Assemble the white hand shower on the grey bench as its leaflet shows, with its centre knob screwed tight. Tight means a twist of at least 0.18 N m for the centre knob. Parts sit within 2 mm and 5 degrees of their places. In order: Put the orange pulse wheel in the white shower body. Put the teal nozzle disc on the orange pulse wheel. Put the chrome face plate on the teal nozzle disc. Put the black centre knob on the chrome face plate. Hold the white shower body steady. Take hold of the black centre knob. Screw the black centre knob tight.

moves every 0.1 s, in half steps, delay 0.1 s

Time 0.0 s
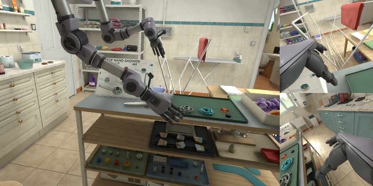C519 R541582434560560553559512420096t515488623i526605624m505606625r484606622l460602603e430512448 L542537571543590500490504401096t515512623i526395624m505394625r484394622l460398603e445507580

hold
R496500492500502500500 L504500498501502496500
R488500479501504503500 L509498497503504492500
R470502455501508506500 L521496495505508482500
R454500432503512509500 L534490489512512469500
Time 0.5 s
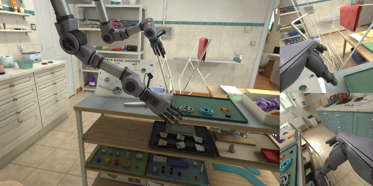C519 R539582431560561552557513419096t515488623i526605624m505606625r484606622l460602603e429512448 L544536570546589500489506401096t515512623i526395624m505394625r484394622l460398603e444507579

R436498410504516512500 L541482487516518455500
R425490394503520514500 L544470482522522447500
R414484389504522515500 L540452481526524438500
R410474391504524515500 L531438480531524431500
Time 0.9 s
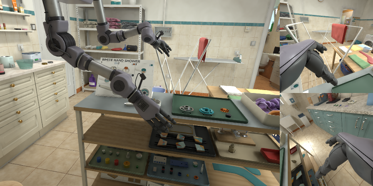C519 R526581412561565546545519413096t515488623i526605624m505606625r484606622l460602603e418514441 L554531568571570502480523405096t515512623i526395624m505394625r484394622l460398603e439509575

R412468403504522515500 L518426478536528430500
R415466412503522517500 L506416477539532432500
R423466425504522515500 L495416475540534438500
R434468437504522515500 L486420471537536446500
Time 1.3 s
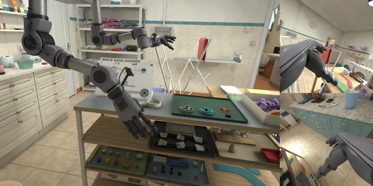C519 R508575392560571538528526408096t515488623i526605624m505606625r484606622l460602603e401514429 L558514563595530497480555419096t515512623i526395624m505394625r484394622l460398603e429512568

R443472449504520515500 L481424468538536456500
R452476457504518512500 L477430467537536465500
R456482462502518511500 L475436463535536473500
R457484463504518512500 L472440459535536478500
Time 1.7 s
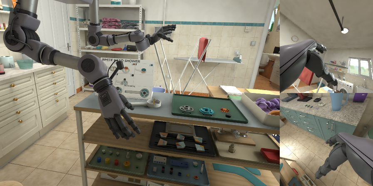C519 R496569382558575532512531406096t515488623i526605624m505606625r484606622l460602603e391510420 L554498556597506476481579442096t515512623i526395624m505394625r484394622l460398603e423512566

R461486466504520512500 L471444453536534483500
R465486466501520513500 L470452448537532489500
R462488467501520513500 L469458440539534493500
R463492465501520513500 L466466433539534496500
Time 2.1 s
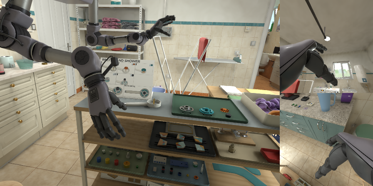C519 R488566374555580525496533406096t515488623i526605624m505606625r484606622l460602603e386508414 L548488545589506456478593470096t515512623i526395624m505394625r484394622l460398603e421512566

R465494463501522513500 L465478425542532500500
R465494463500524514500 L462490421543532501500
R461494458499528516500 L459508416549534502500
R457496453499532516500 L455528413555536504500
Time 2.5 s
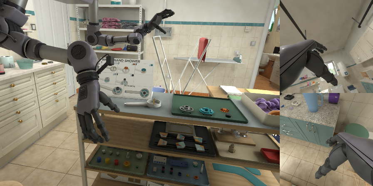C519 R480565366551584517478532408096t515488623i526605624m505606625r484606622l460602603e384505409 L540484529578522442475597504096t515512623i526395624m505394625r484394622l460398603e420511569

R453496445497538518500 L450556417563538507500
R447496439495542518500 L446582426571540510500
R447496439494544520500 L447604454576540513500
R447496439492546519500 L446618482579540516500
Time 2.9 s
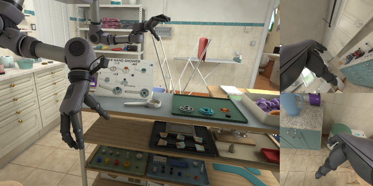C519 R470565355543590502450525417096t515488623i526605624m505606625r484606622l460602603e385503402 L529498513561554442477582552096t515512623i526395624m505394625r484394622l460398603e423509577

R447492439489546519500 L451624515580538518500
R446488441488546518500 L453620543578534520500
R450486449489542516500 L461604563572528518500
R456486458490536515500 L468584570564524517500
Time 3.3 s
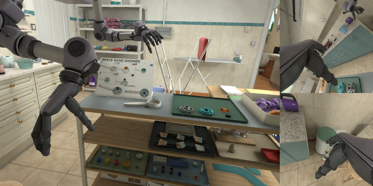C519 R458563342529594483424512437096t515488623i526605624m505606625r484606622l460602603e388501397 L519524518542585468487540591096t515512623i526395624m505394625r484394622l460398603e428503589

R467488470491528513500 L478558563546518515500
R479492481493518507500 L487532544529510510500
R490496490495510504500 L492516526515506506500
L496506509508502503500
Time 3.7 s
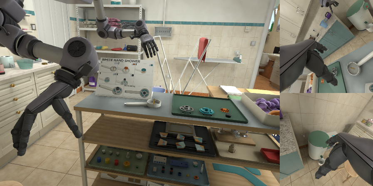C519 R452561336519595474413504450096t515488623i526605624m505606625r484606622l460602603e392500394 L515535530532594491495512599096t515512623i526395624m505394625r484394622l460398603e433499597

hold
hold
hold
B500499501
B499496505
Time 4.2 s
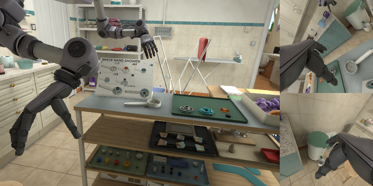C519 R452561336518595473413503451096t515488623i526605624m505606625r484606622l460602603e392500394 L514535531531595492495510599096t515512623i526395624m505394625r484394622l460398603e433498597

B498493510
B498489515
B497485520
B496481524
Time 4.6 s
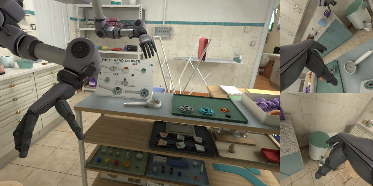C519 R455561334519595474414503448096t515488623i526605624m505606625r484606622l460602603e393500391 L512535531532595493492510599096t515512623i526395624m505394625r484394622l460398603e430498595

B495477529
B495473535
B495469540
B495467543
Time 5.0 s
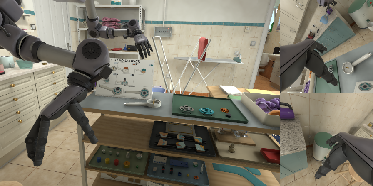C519 R466561329521595475419503441096t515488623i526605624m505606625r484606622l460602603e399500381 L505535530532595496483510598096t515512623i526395624m505394625r484394622l460398603e418498588

B494464548
B493460553
B493457556
B492453561
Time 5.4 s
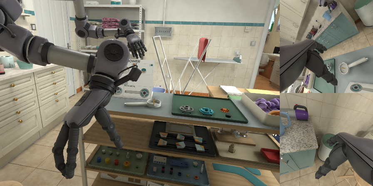C519 R483561324524595479428503430096t515488623i526605624m505606625r484606622l460602603e409501367 L494535528532595500470510595096t515512623i526395624m505394625r484394622l460398603e401498574

B492450564
B492448568
B492446570
B492443574
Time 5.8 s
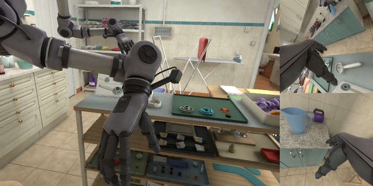C519 R507561320528595483442502418096t515488623i526605624m505606625r484606622l460602603e426501349 L480535523532595506453510588096t515512623i526395624m505394625r484394622l460398603e380498551

B491440578
B491439579
B491437582
B491435585
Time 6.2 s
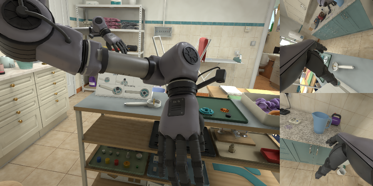C519 R536561322531595490462502408096t515488623i526605624m505606625r484606622l460602603e450501332 L464535514529595513435510575096t515512623i526395624m505394625r484394622l460398603e361498520

B491433587
B491432589
B491431589
B491431589
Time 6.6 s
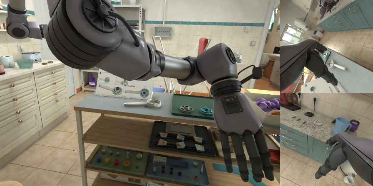C519 R568561331532595498486502401096t515488623i526605624m505606625r484606622l460602603e481501320 L450535499525595520418510556096t515512623i526395624m505394625r484394622l460398603e349498480

B491429592
B491428594
B491428594
B490429592
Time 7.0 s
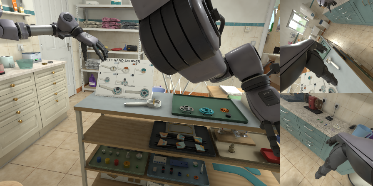C519 R597561349532595506512502401096t515488623i526605624m505606625r484606622l460602603e516501316 L440535481519595526406510533096t515512623i526395624m505394625r484394622l460398603e347498437

B490428593
B491430590
B491431590
B491432589
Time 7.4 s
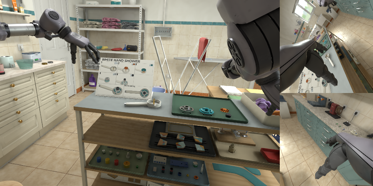C519 R620561374529595514538502407096t515488623i526605624m505606625r484606622l460602603e551501321 L434535461512595530401510508096t515512623i526395624m505394625r484394622l460398603e356498394

R500500500 B491433588
B491433587
B491434586
B491437582
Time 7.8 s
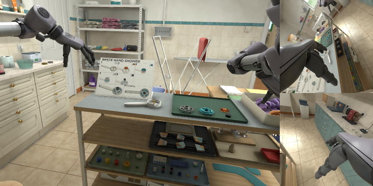C519 R636561404525595521560502420096t515488623i526605624m505606625r484606622l460602603e582501335 L434535441504595532402510483096t515512623i526395624m505394625r484394622l460398603e376498356

B491439579
B491441576
B492443574
B492445572
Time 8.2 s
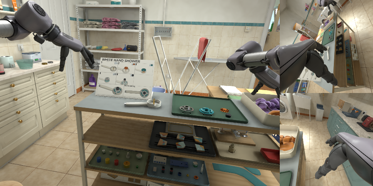C519 R643561432519595526576502435096t515488623i526605624m505606625r484606622l460602603e606501353 L439535423497595532408510461096t515512623i526395624m505394625r484394622l460398603e401498327

B492447569
B492450565
B492454560
L499500502 B493458555
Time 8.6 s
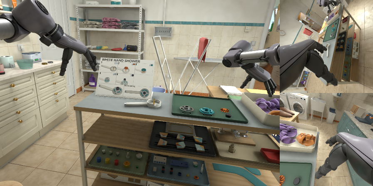C519 R645561457514595529587502451096t515488623i526605624m505606625r484606622l460602603e624501374 L446535409491595531418510444096t515512623i526395624m505394625r484394622l460398603e428498307

B493460553
B494463548
B494466545
B495470539
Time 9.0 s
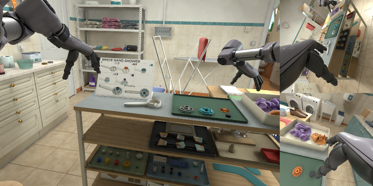C519 R642561477509595531593502464096t515488623i526605624m505606625r484606622l460602603e634501392 L452535400486595529427510433096t515512623i526395624m505394625r484394622l460398603e451498296

B495473535
B496477530
B496481525
B497485520
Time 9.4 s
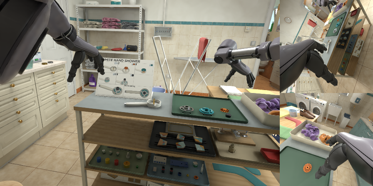C519 R639561489506595532596503473096t515488623i526605624m505606625r484606622l460602603e640500404 L457535394483595528433510426096t515512623i526395624m505394625r484394622l460398603e467498290

B497488515
B498492510
hold
hold
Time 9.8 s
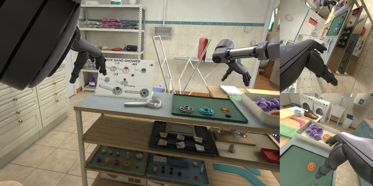C519 R638561494505595532597503477096t515488623i526605624m505606625r484606622l460602603e642500410 L460535392482595527436510423096t515512623i526395624m505394625r484394622l460398603e474498288

hold
hold
hold
Rm500497500
Rm500480498r501487501l501497502
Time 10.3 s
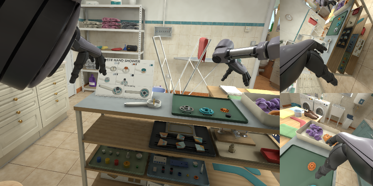C519 R637561494505595532597503477096t515488623i526605624m505606625r484606622l460602603e642500410 L459535392482595527436510423096t515512623i526395624m505394625r484394622l460398603e474498288

Rm500453483r503461494l505476506
Ri500499500m500445459r505440468l511445493
Rm500463455r503451451l512442464
Rm500487469r501478454l506466452
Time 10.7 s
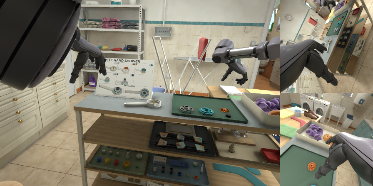C519 R638561494505595532597503477074t515488623i526604625m505549595r489550602l470557603e642500410 L459535392482595527436510423096t515512623i526395624m505394625r484394622l460398603e475498288

hold
Rr500500492l500500490
Rr500500498l500501497
R500504500 L500504500
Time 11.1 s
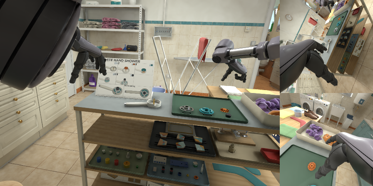C519 R638561494505595532597503477071t515488623i526604624m505544575r489540567l473537562e642500410 L459535392482595527436510423096t515512623i526395624m505394625r484394622l460398603e475498288

R500516500e500516500 L500516500e500516500
R500530500l500500499e500532500 L500530500e498532499
R500544500e500544500 L500544500e500544500
R500552500e496546499 L500552500e504546501
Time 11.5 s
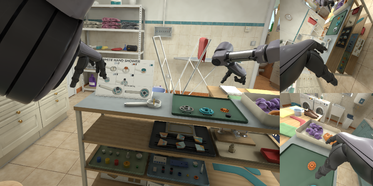C519 R637565494505595532597503477071t515488623i526604624m505544575r489540566l473538560e642504410 L460539392482595527436510423096t515512623i526395624m505394625r484394622l460398603e475502288

R500554500e494548498 L500554500e506548502
R500548500e498546499 L500548500e503546499
R500542500e500544500 L500542500e500544500
R500540500e500542500 L500540500e500542500
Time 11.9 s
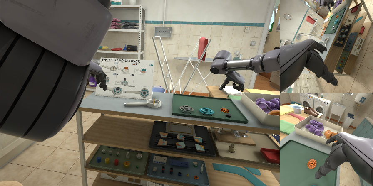C519 R638576494505595532597503477071t515488623i526604624m505544575r489540566l473538560e641513410 L459550392482595527436510423096t515512623i526395624m505394625r484394622l460398603e476511289

R500542500e500542500 L500542500e500542500
R500542500e500542500 L500542500e500544500
R500544500e500544500 L500544500e500544500
R500542500e500544500 L500542500e500544500
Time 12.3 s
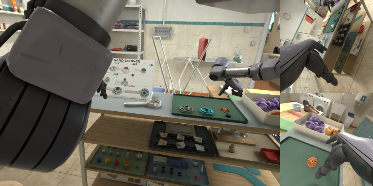C519 R638584493505595532597503477071t515488623i526604624m505544575r489540566l473538560e641522410 L459559392482595527436510423096t515512623i526395624m505394625r484394622l460398603e476520289

R500544500e500544500 L500544500e500544500
R500542500e500542500 L500542500e500544500
R500536500e504540501 L500536500e496542499
R500522500e508530503 L500522500e492532497
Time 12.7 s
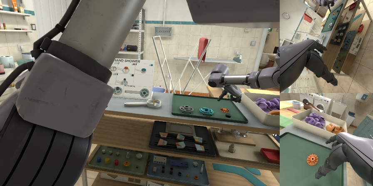C519 R638593493505595532597503477071t515488623i526604624m505544575r489540566l473538560e641531410 L459568392482595527436510423096t515512623i526395624m505394625r484394622l460398603e476529289

L500508500
hold
hold
hold
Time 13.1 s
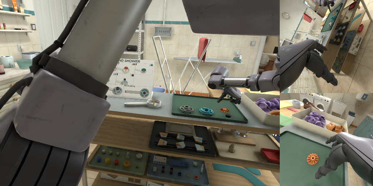C519 R638595494505595532597503477071t515488623i526604624m505544575r489540566l473538560e642535410 L459569392482595527436510423096t515512623i526395624m505394625r484394622l460398603e474533288

hold
R499502504500496500500t500503501i499493501
R499502512500492500500t500506501i499490501
R501502520500484500500t500509501i499488501
R503500527502480501500t500510500i499490500
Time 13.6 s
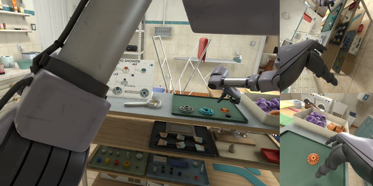C519 R637595495504595532598503480065t515491624i525597625m505544575r489540566l473538560e642535410 L459569392482595527436510423096t515512623i526395624m505394625r484394622l460398603e474533288

R504500522502482501500t500510500i499490500
R501500516500488500500t500510500i500495500
R500502507500494500500t500506500i500495500
Rt500505500
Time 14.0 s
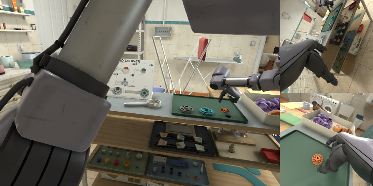C519 R638595499500595532600503492046t515504624i524585626m505544575r489540566l473538560e644533411 L460569392482595527436510423096t515512623i526395624m505394625r484394622l460398603e474533288

R500500500t500505500
Rt500509500i499492500m500500499r500500499l500500499
Rt500499500i500499500r500501500l500500501
Rt500499500r500500501l500500501
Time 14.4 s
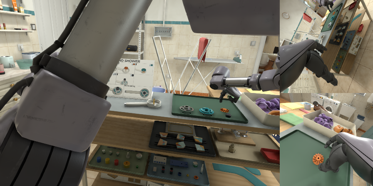C519 R638595499500595533600503492036t515511624i524581626m505544574r489540566l473538559e644533412 L459569392482595527436510423096t515512623i526395624m505394625r484394622l460398603e474533288

Rt500498500r500500501
Rm500500501
Ri500501500l500500499
hold
R500502500
R501512506
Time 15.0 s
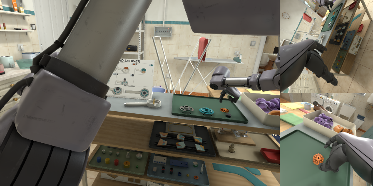C519 R638595499500595533600503492038t515510624i524582626m505544575r489540566l473538559e644533411 L459569392482595527436510423096t515512623i526395624m505394625r484394622l460398603e474533288

R504524512
R505540518
R506552519
R504554512
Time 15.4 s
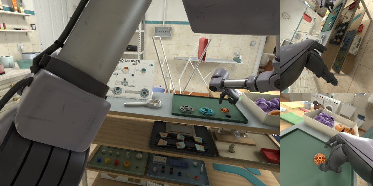C519 R638600502499595533600503492038t515510624i524582626m505544575r489540566l473538559e640535413 L459569392482595527436510423096t515512623i526395624m505394625r484394622l460398603e474533288

R502546504
R500530500
R500518500
R500508500
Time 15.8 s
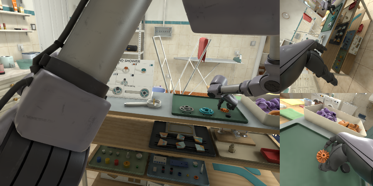C519 R639609503499595532600503492038t515510624i524582626m505544575r489540566l473538559e634538414 L459569392482595527436510423096t515512623i526395624m505394625r484394622l460398603e474533288

hold
hold
hold
Rt500501500i500498500
Rt500504500i500495500
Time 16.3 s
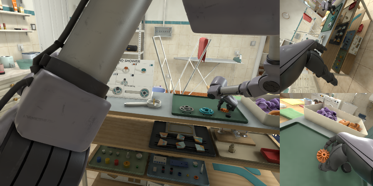C519 R639610503499595533600503492038t515510624i524582626m505544575r489540566l473538559e633538414 L459569392482595527436510423096t515512623i526395624m505394625r484394622l460398603e474533288

Rt500504500
Rt500504500i500495500
Rt500503500i500495500
Rt500503500i500495500
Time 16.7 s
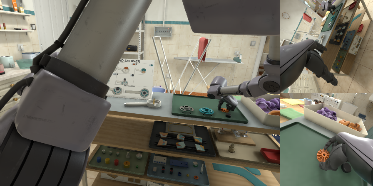C519 R639610503499595533600503492030t515514624i523576626m505544575r489540566l473538559e633538414 L459569392482595527436510423096t515512623i526395624m505394625r484394622l460398603e474533288

R500502500t500504500i500495500
Rt500504500i500495500
Rt499500500i500495500
Rt500503500i500497500m500500499r500500499
